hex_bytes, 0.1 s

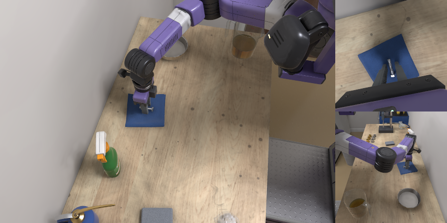R -94 934 586, 0 100 0, 22 0 98, 26. Camera 950, -1 86 52, 100 1 0

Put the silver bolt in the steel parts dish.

8058007F7800800800DAA
